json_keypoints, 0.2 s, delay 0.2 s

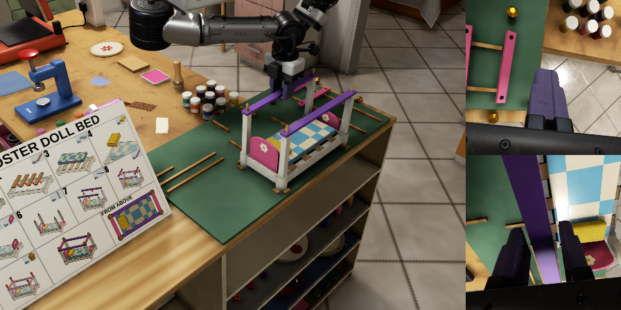R 527 -117 195, 0 0 -100, 99 15 0, 32. L 299 143 201, -9 -60 -79, -97 -12 21, 0. Base. Camera 1293 -849 817, -63 46 -63, 59 81 1
{"right": {"points": [527.5, -117.2, 314.6, 501.5, -120.7, 194.6, 553.4, -112.8, 194.6]}, "left": {"points": [309.7, 215.7, 296.2, 288.9, 142.1, 203.2, 308.3, 144.6, 199.1]}, "base": [0.0, 0.0, 0.000]}

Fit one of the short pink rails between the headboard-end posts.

{"right": {"points": [527.1, -117.0, 321.7, 501.5, -120.5, 201.7, 552.7, -112.7, 201.7]}, "left": {"points": [309.6, 223.2, 296.2, 288.8, 149.6, 203.2, 308.3, 152.1, 199.1]}, "base": [0.0, -0.1, 0.000]}
